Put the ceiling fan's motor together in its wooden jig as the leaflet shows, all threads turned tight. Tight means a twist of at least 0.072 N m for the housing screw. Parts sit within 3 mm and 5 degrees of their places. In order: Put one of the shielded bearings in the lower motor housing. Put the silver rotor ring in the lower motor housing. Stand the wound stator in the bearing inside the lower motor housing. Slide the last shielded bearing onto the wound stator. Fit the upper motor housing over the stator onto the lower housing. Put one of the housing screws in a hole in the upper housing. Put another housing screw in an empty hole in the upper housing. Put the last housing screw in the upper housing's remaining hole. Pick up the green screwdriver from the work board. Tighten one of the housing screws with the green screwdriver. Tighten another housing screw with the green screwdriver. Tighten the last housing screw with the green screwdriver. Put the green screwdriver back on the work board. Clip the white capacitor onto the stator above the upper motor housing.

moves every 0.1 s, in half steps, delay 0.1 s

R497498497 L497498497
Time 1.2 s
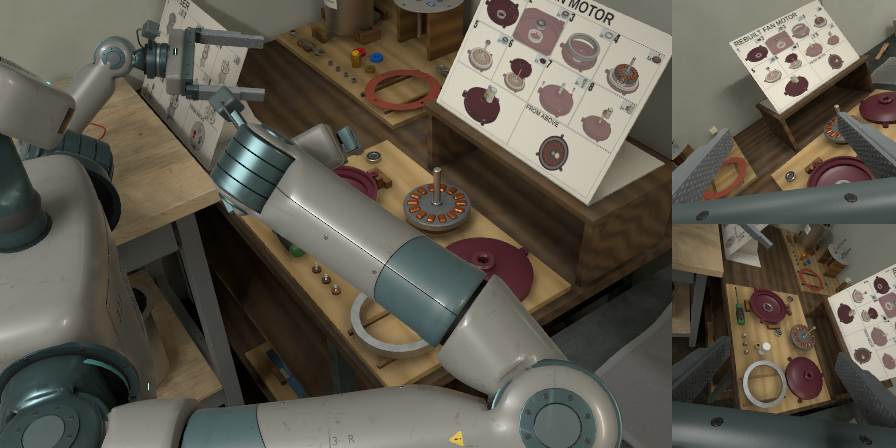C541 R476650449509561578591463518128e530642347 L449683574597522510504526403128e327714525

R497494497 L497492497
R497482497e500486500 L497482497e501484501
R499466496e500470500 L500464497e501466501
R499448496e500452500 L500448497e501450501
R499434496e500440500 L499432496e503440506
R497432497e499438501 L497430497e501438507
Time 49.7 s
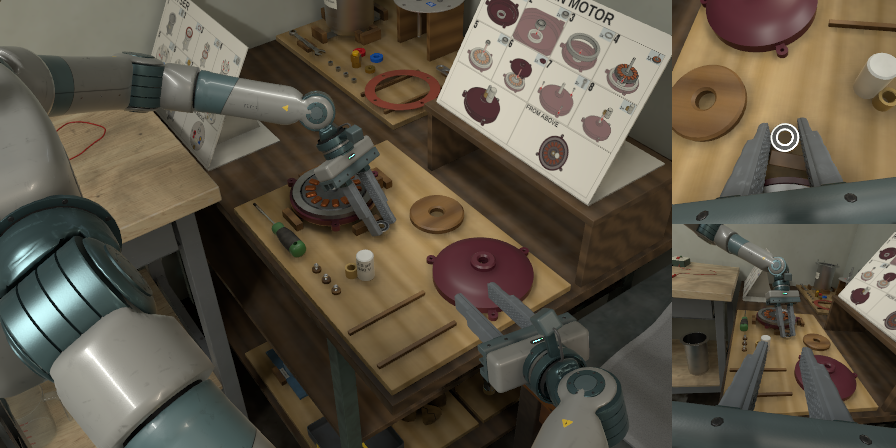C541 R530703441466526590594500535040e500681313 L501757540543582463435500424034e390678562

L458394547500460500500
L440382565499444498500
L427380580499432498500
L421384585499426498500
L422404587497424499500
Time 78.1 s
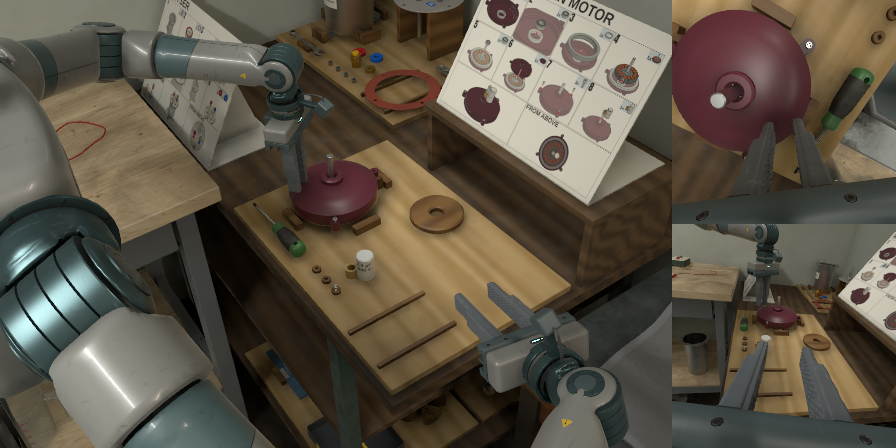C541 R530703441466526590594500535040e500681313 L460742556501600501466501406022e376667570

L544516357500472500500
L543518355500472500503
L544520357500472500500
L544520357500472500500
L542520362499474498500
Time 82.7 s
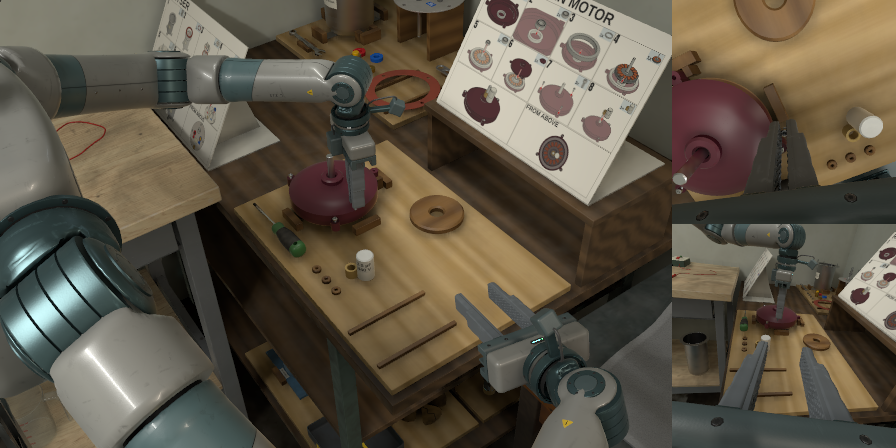C541 R530703441466526590594500535040e500681313 L489741541499600499529499404007e405675558

L538500657502470499500
L535514641504474498500
L529526619504478498500
L520532583504484498500
L510532548
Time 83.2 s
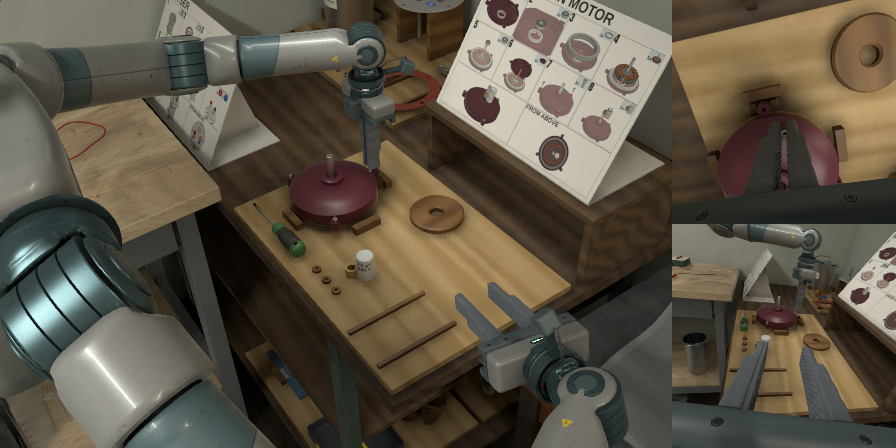C541 R530703441466526590594500535040e500680313 L497742574500600499549499413007e414668557

L502520523
hold
hold
hold
L497500499
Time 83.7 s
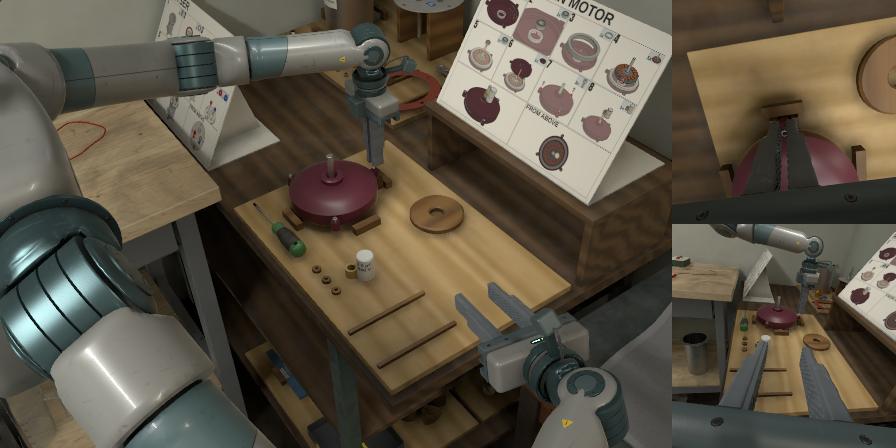C541 R530703441466526590594500535040e500680313 L499746580500600500552500415007e417668555

hold
hold
hold
L497498499
L499498498
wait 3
L496500500
L495504498500498500500
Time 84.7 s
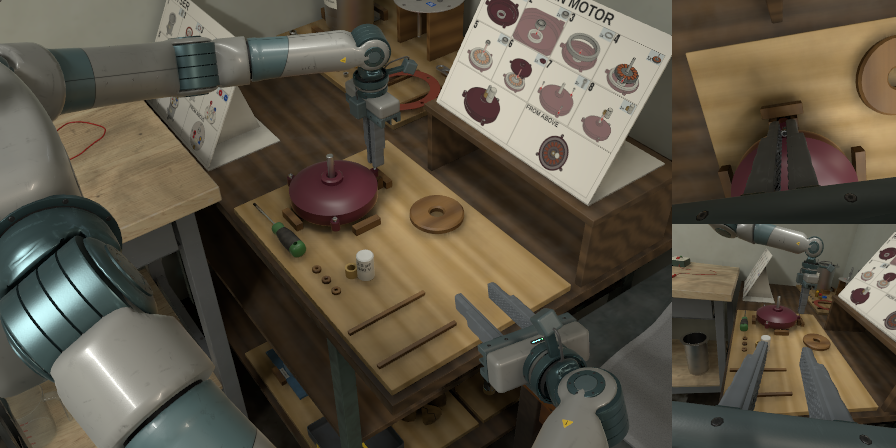C541 R530703441466526590594500535040e500680313 L499747580500600500552500415007e418668555

L493512499
L495518498
L496518500
L497514499
hold
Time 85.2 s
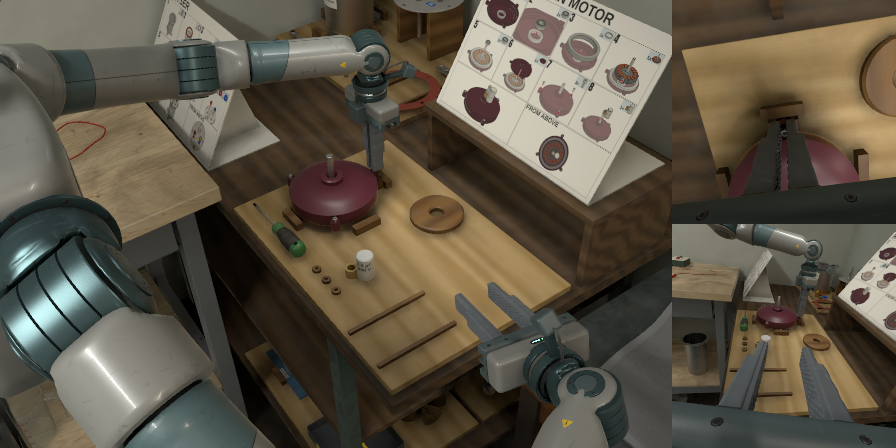C541 R530703441466526590594500535040e500680313 L499750580500600500553500415007e418669554

L497504499
hold
hold
L497502499500500500515
hold
hold
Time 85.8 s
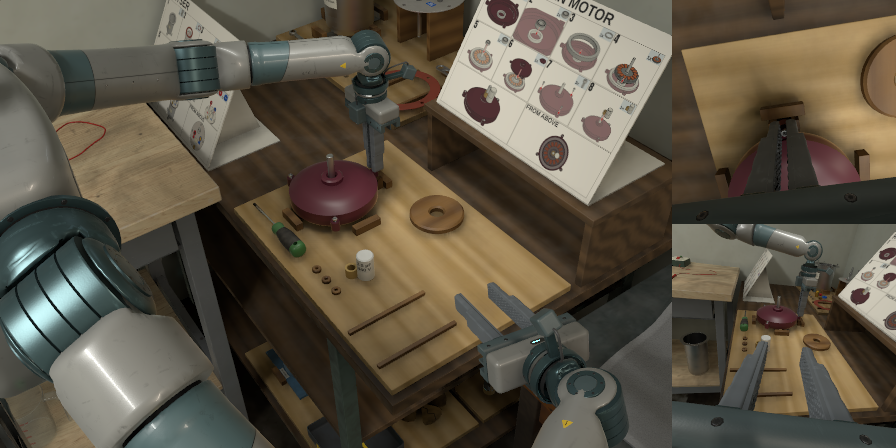C541 R530703441466526590594500535040e500681313 L499750580500600500553500415007e418669554

L497494499
L495482498
L494466496502504499500
L486444489503514496500
L473426477503526492505
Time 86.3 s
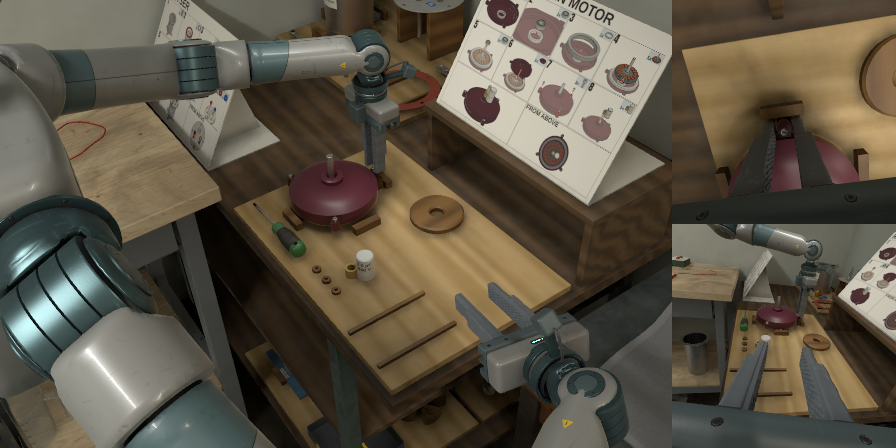C541 R530703441466526590594500535040e500680313 L498748580500600500553500415022e417669555

L456420459505544487500
L440420445505558482505
L428424428505572478500
L421428420502580477504
L418440413499584476500
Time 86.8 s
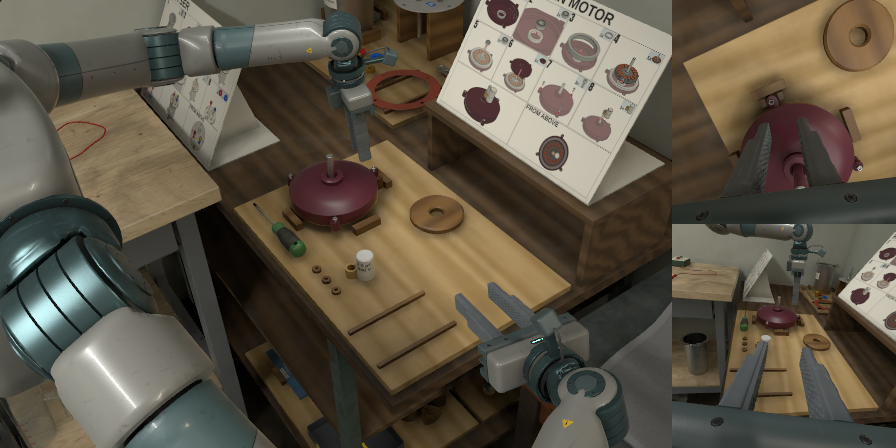C541 R530703441466526590594500535040e500681313 L491734572510599503525500403032e398667565

L414460410497586475504
L416494410494586474500
L413526407490586476504
L414556404488586475500
L412574405484586477503
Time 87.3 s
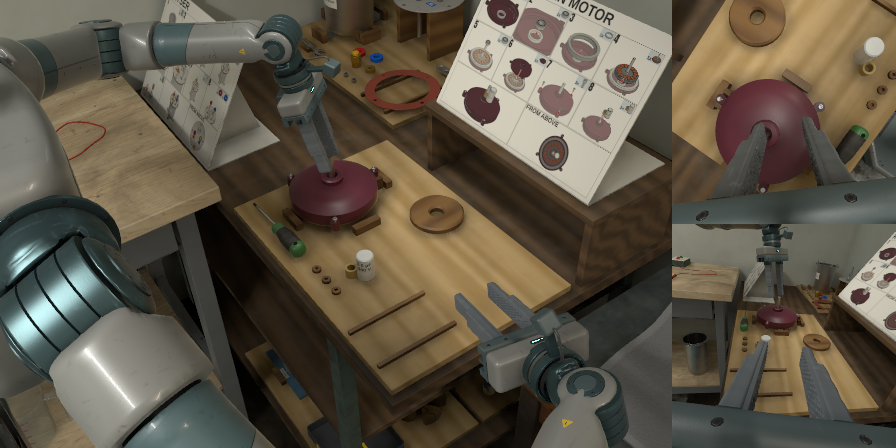C541 R530703441466526590594500535040e500681313 L476727557525597494474500404044e373666571

L413584409483584479500
L418584413482578482500
L432572429484562485500
L449556449488546490500
L469534468492528493500
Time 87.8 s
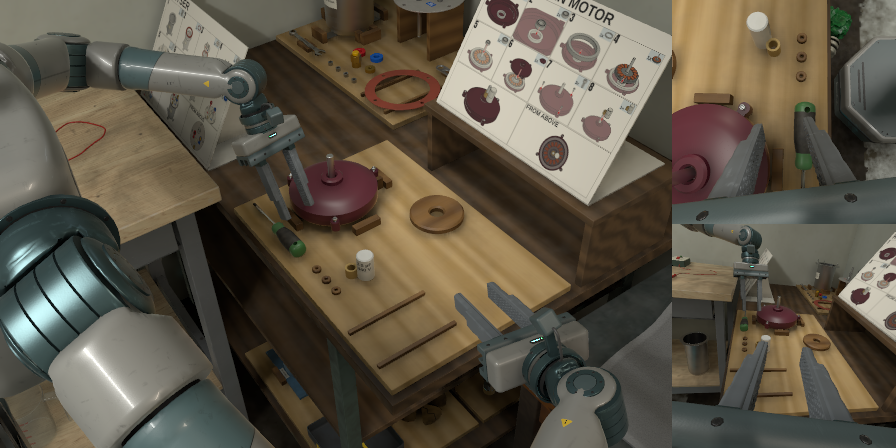C541 R530703441466526590594500535040e500681313 L460742539528591469425500433047e356670570

hold
hold
L496500497
hold
hold
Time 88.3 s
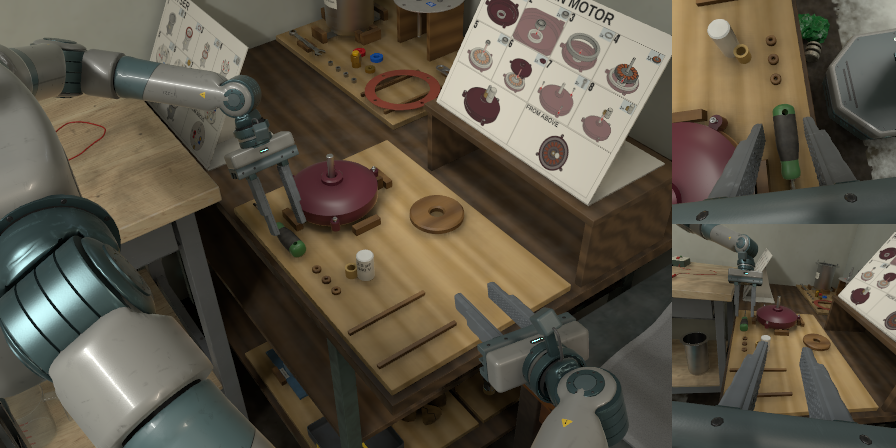C541 R530703441466526590594500535040e500681313 L455748534525588460416500446047e354672569

L498510496
L501522493501502502500
L502542490
L504554489
L503552492
L503538492
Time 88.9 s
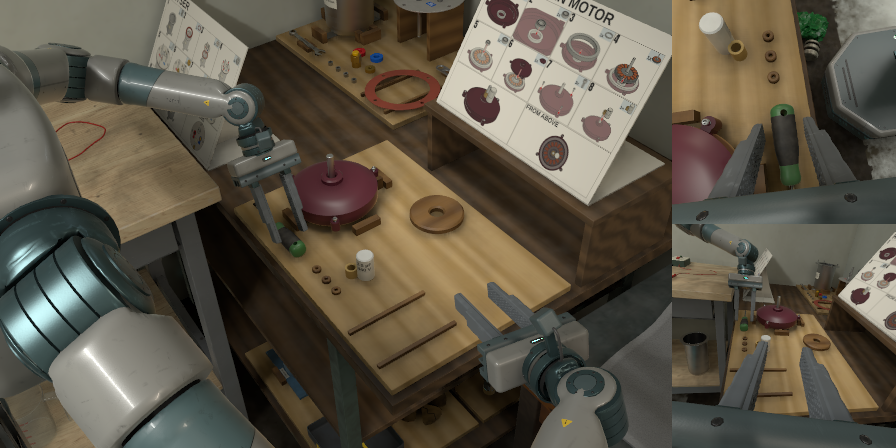C541 R530703441466526590594500535040e500681313 L455754532524588460415499447047e356675567

L502520495
hold
hold
L497500499
hold
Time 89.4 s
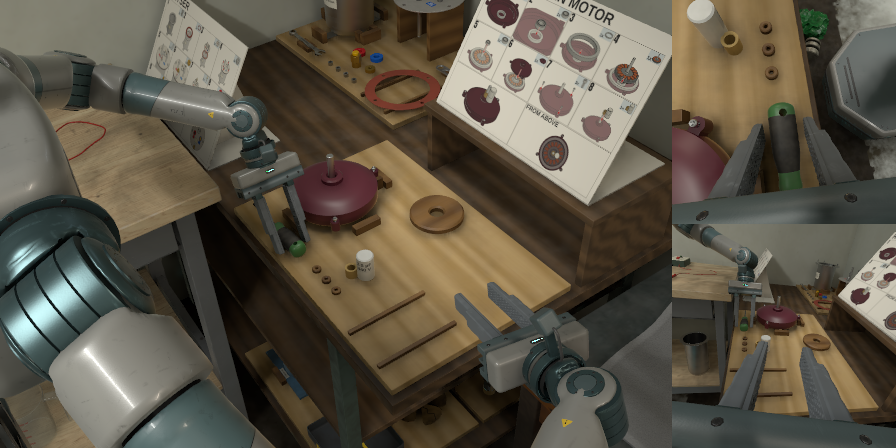C541 R530703441466526590594500535040e500681313 L456759531524588460415499447047e357677566

hold
L498498501500500500460
L500498500500500500460
L500498500500500500460
L499498498500500500490
L499492498500500500490
L497482499500500500490
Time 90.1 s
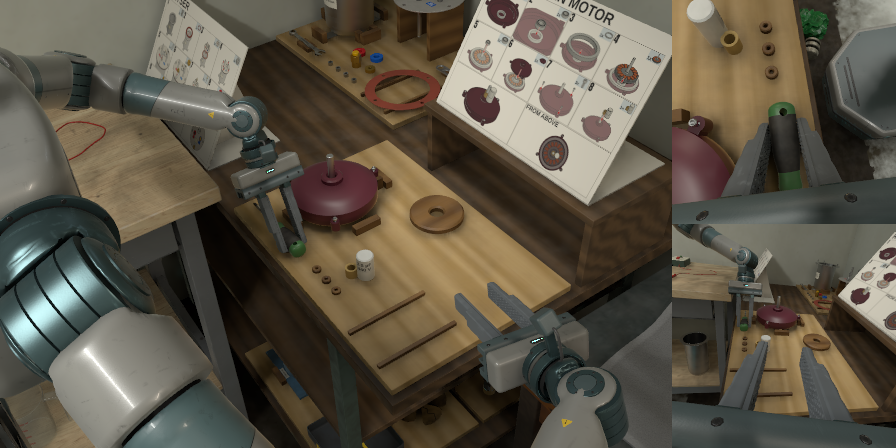C541 R530703441466526590594500535040e500681313 L456759532524588460415499447033e357677566

R495500507499500503500 L502462499499498498500
R486502522498502510500 L506438499499494498500
R473506551498504523500 L523422502498482496500
R458510583494508538500 L546412504496466495500
R447516610491510551500 L571412505492450493500
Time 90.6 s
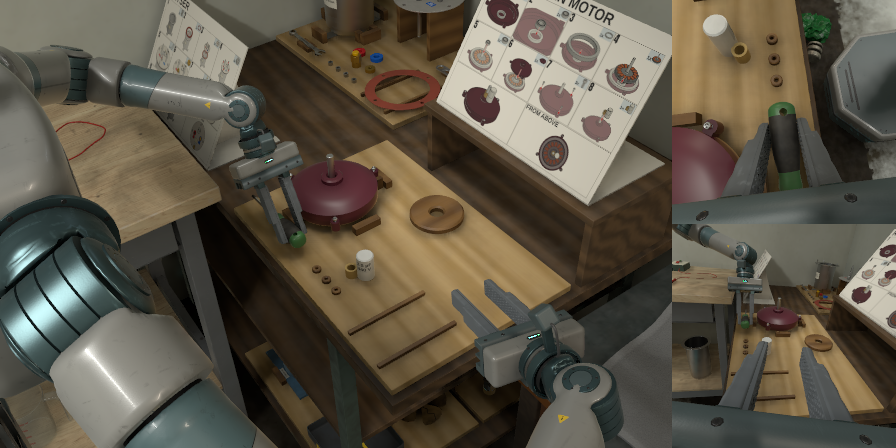C541 R529703444466525591594505534040e501682315 L457751532526588461417500444033e356675568

R438518630490512558500e520544583 L592416507490434489500
R434520639490512562497 L604416508489426486500
R431520642489510565500 L611416509490420485500
R430520640489508565500 L610416511491418482500
R430520640488508566500 L611416513493418481500
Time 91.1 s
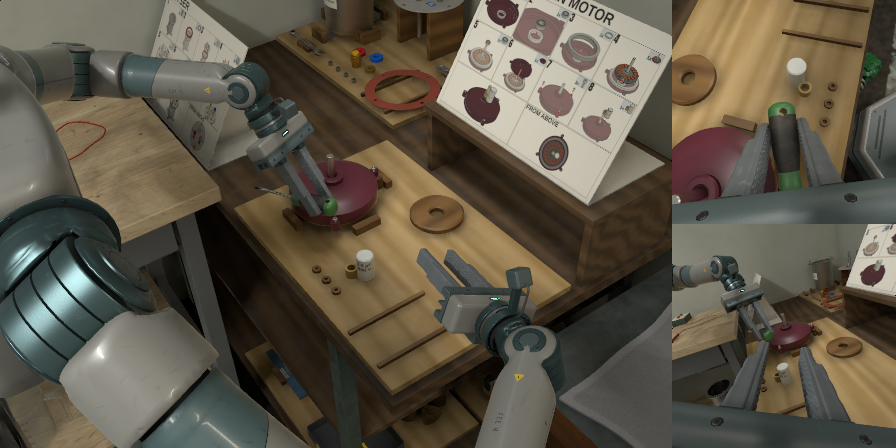C541 R517707469464516592586543526037e504691331 L475735533547584472448500415033e360674568

R431520642488506566500 L609416514495416480500
R429520643488506566500 L608416517498416481500
R432520640488504566500 L605418516500418482500
R434520634488502563500 L602418517502420481500
R444518618489502554500 L585428514503428483500
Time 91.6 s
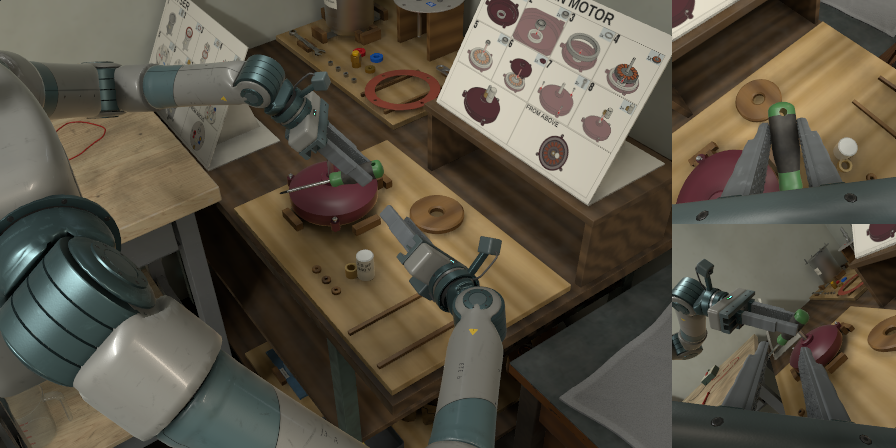C541 R504712498462506592558579519037e504701355 L497719536564577501502500400033e374683563

R453514592491502542500 L565442511503444488500
R469508560493502528500 L541462507503462492500
R482502531 L521478503
hold
hold
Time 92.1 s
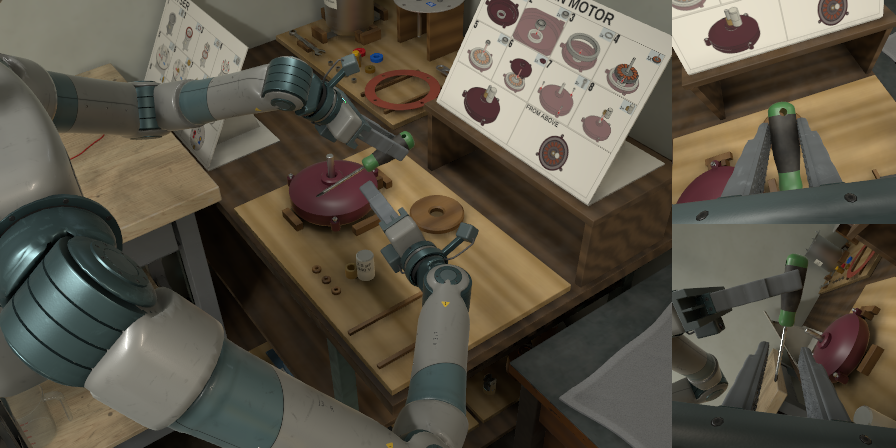C541 R496715516462500592533593514037e500706371 L510709539565571526537500407033e393689554

hold
R499498498500500500500
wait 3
R498498496 L498498496
hold
hold
R494498510
R488498526500500500497
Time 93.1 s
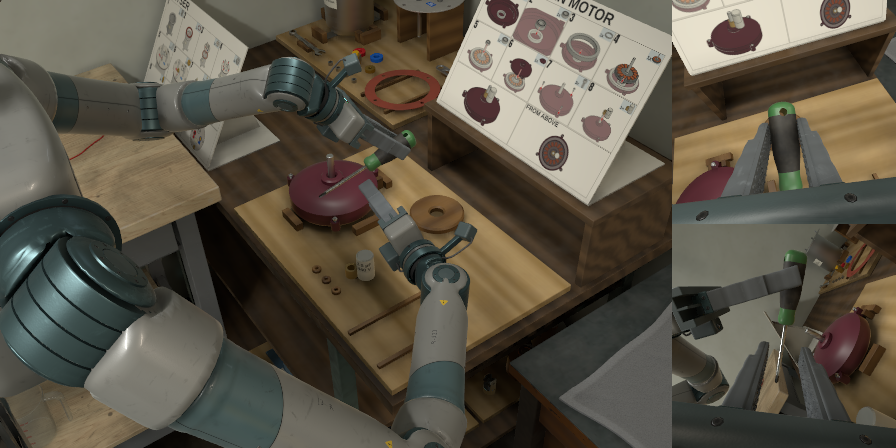C541 R495715516462500592533594513037e500706372 L510708539565571527538500408033e394689554

R477498549
R470500566
R464498573
R469498568500500500500
R474498552
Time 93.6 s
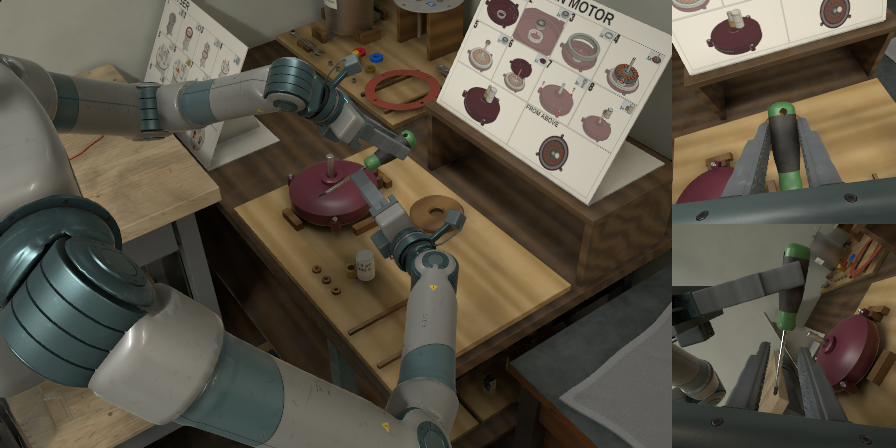C541 R492715525461500592532594513034e499706380 L510708539565571527538500408033e394689554

R482498536
R487498520
hold
hold
R497496499500500500466
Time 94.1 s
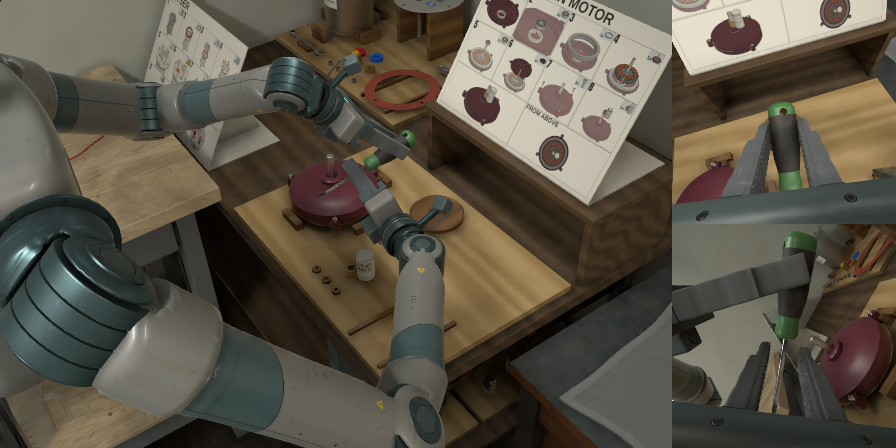C541 R488715533461500592532594513034e498706388 L510708539565571527538500408033e394689554

R499496498
hold
hold
hold
hold
L498496496500500500517
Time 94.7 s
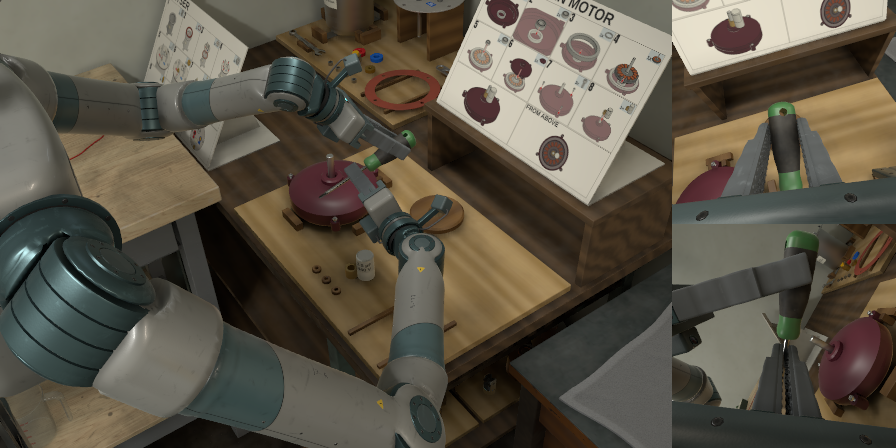C541 R488715533461500592533594513005e498706388 L510708539565571527538500408033e394689554

hold
L496496497
R497498499503500496500 L496494497
R497498499507500483500 L494488496495498509500
R496498497517500465500 L490480494491498522500
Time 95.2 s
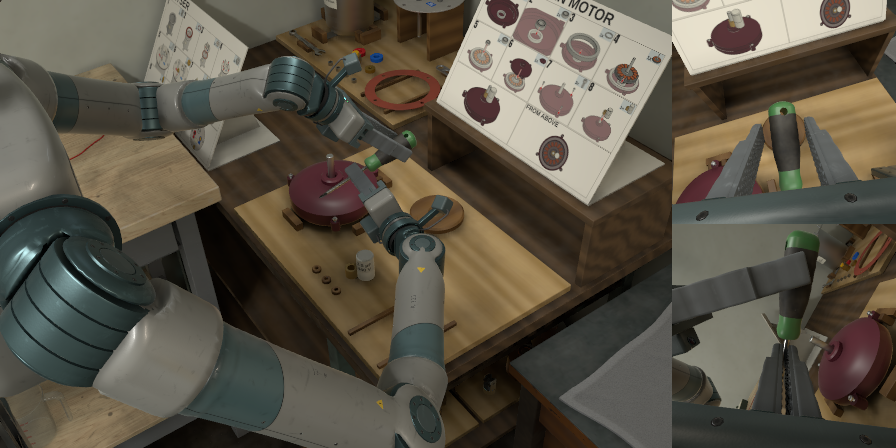C541 R488715534461500592533593514005e498706388 L510708539565571527538500408050e394689554

R498498496525500441500 L480470490485500538500
R498498496534500423500 L468464484480500550500e581428512
R501496497539500410500 L452462479475500559500e579406522
R499498498541500405500 L440466472472500562500e571392528
R499498498540500403500 L427474469473500564500e559388529
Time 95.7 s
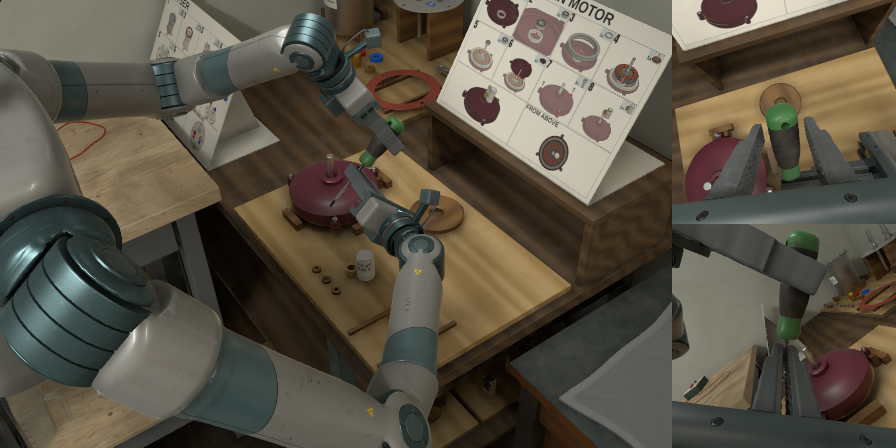C541 R488715533461500592570565530005e494709389 L505703536542589518539500408050e405679556

R497496499541500405500 L422482467475500563500e547398524
R498498496535500416500 L425490470478500555500e536414518
R498496496529500431500 L436496473480500545500e526434512
R499498498518500456500 L457498481488500530500e514462506
L477498489493500517460e510478502
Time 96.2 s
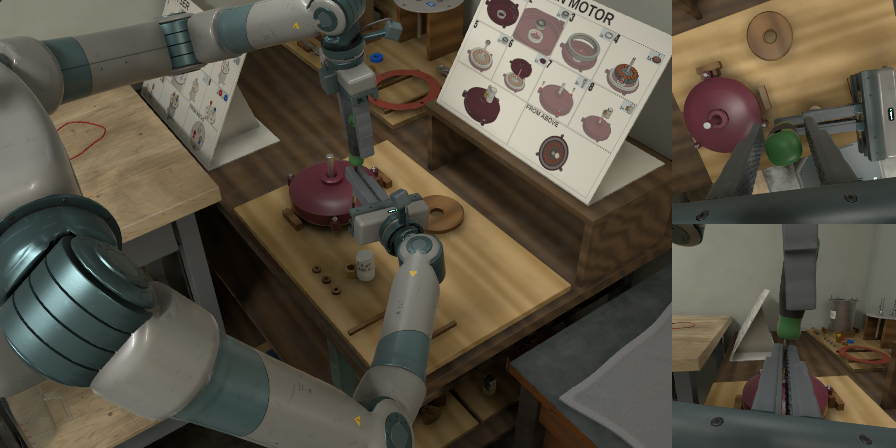C541 R488715533461500592592507539005e489713390 L491701531505600502539500408050e413660561

L490498494496500506460
L496498495499500503467
hold
hold
hold
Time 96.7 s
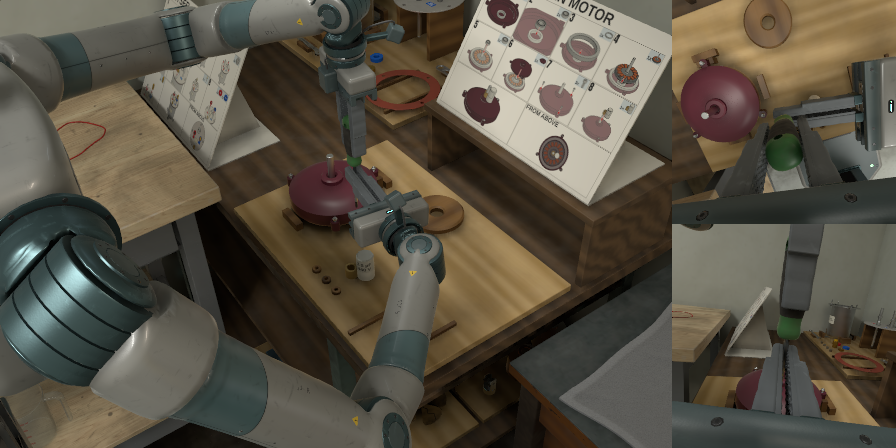C541 R488715533461500592592501539005e488713390 L489701530501600501538501408033e414658562

R501496497501500497529
R500496496 L496498497498496501500
L494502501498484501500e495484509
R499498494 L491504504500464500500e487464520
R503498483 L482510513500432500500e476446529
R511498468 L474516519500402500500e467458529
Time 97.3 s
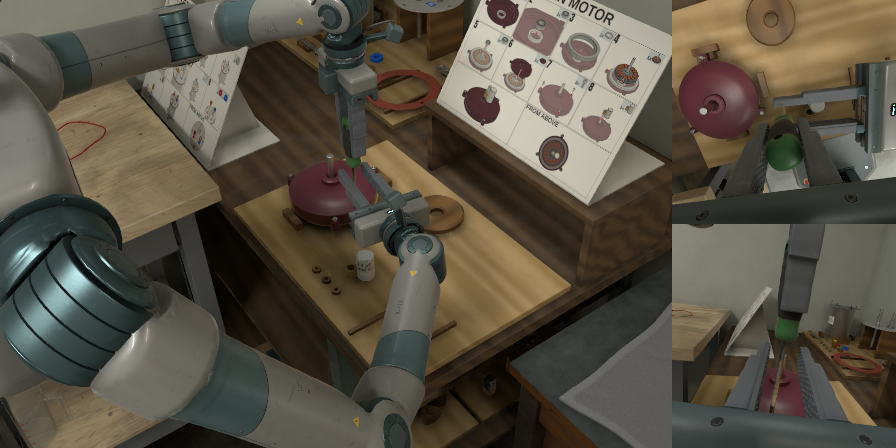C541 R488715533461500592592500539034e488713390 L489701530500600500543500410033e413656563

R524498439 L467522523500376500500
R534498415 L464526526500362500500
R542498395 L462528527500356500500
R542498390 L462528527500356500500
R537496407501500502500 L464530526500362500500
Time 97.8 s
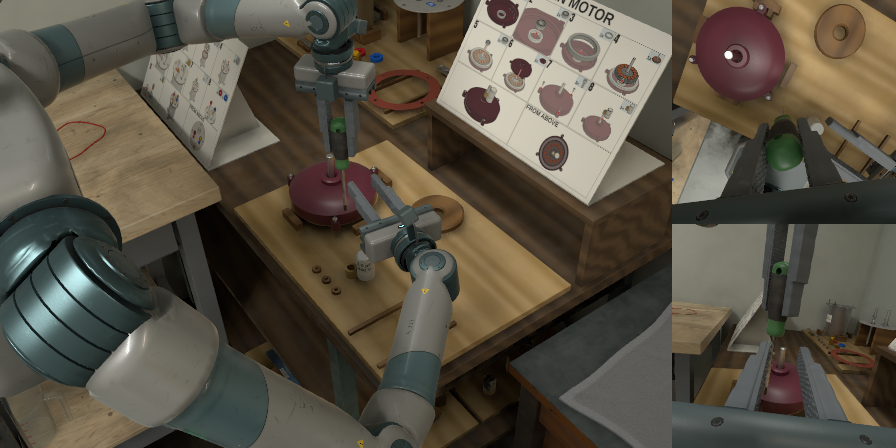C541 R493715521461501592592500539034e490714379 L483706535500600500596500471033e406653567

R526496430 L467532523500376500500
R513498458 L475530517500406500500
R506498479 L484524512502438499500
L491516504500466500500
R500498496
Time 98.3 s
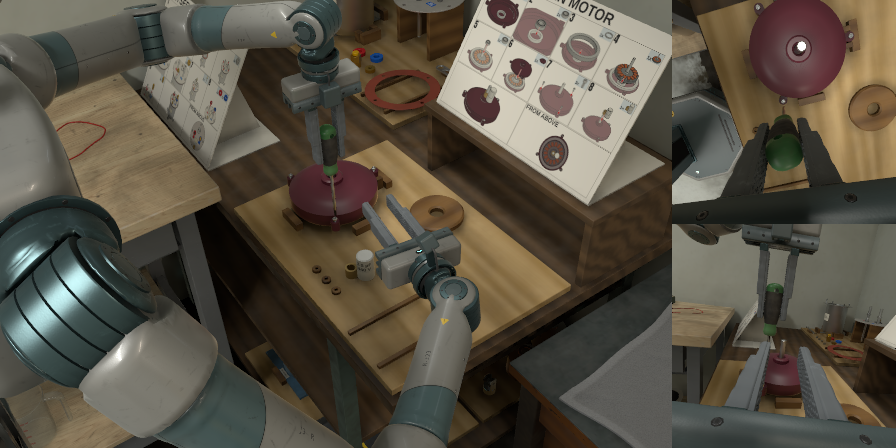C541 R498715508461500592592500539034e491714368 L477712540500600500588500547033e398659568

L497500499
hold
hold
L497500504
L497506508
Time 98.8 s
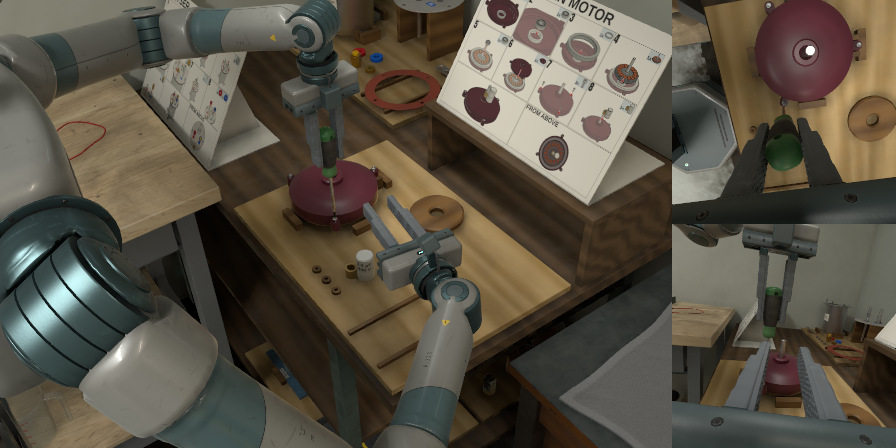C541 R499715508461500592592500539034e491714367 L477713540500600500585500553033e398660568

L497514508
L497520504503508501500e500498500
L500516500502546499500e503458512
L502508499502592499500e505442515
L504508500500626500500e504448513
